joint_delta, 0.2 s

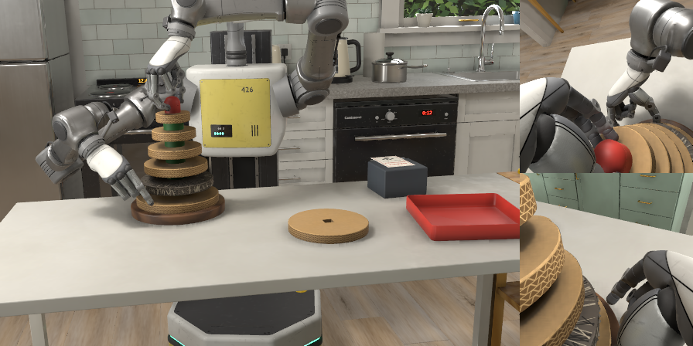R joints 43 49 -20 110 85 -76 34, 629 -163 841, -30 49 -82, 87 49 -2, 51, tips 11 4 134, 16 97 135, 7 47 81, -10 43 72. L joints 121 38 -81 98 106 -72 51, 564 -98 1051, -18 14 -97, -79 57 23, 31, tips 15 -26 134, 26 -73 135, 7 -74 135, -11 -46 61. Torso joints 513. Base. Camera 1946 226 1240, -96 -8 -25, -8 100 -2

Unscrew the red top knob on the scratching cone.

R494498500502496506496499t500501500i500500500m500500500r500500500 L562477430500499451801485t501482496i499509498m499509498r500499499 T501 B500500500
